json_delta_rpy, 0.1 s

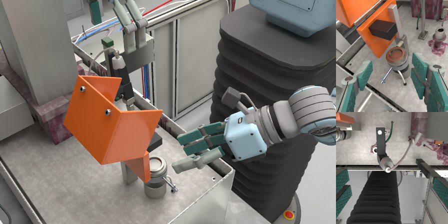R 533 -100 271, 0 0 -100, 0 -100 0, 120. L 557 136 136, 59 -60 -54, -80 -55 -26, 61. Camera 850 417 626, -48 -55 -69, -75 66 0

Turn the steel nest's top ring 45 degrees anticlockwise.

{"left": {"position": {"x": -2.8, "y": -3.0, "z": -0.5}, "rotation": {"roll": -3.0, "pitch": 1.0, "yaw": 2.6}}}
